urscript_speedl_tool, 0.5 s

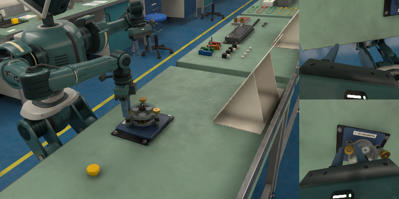R -123 576 1014, 1 100 0, 15 0 99, 34. L -57 483 1426, 12 98 -17, -79 0 -61, 61. Base. Camera 669, -3 46 89, 100 6 0

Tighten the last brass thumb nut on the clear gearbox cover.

speedl(in_tool([0.001, -0.001, 0.000, 0.01, 0.00, -0.02]), a=5) # right
rq_move(218) # right
speedl(in_tool([0.000, 0.000, 0.000, 0.00, 0.00, 0.00]), a=5) # left
rq_move(113) # left
set_base([0.000, 0.000, 0.000])
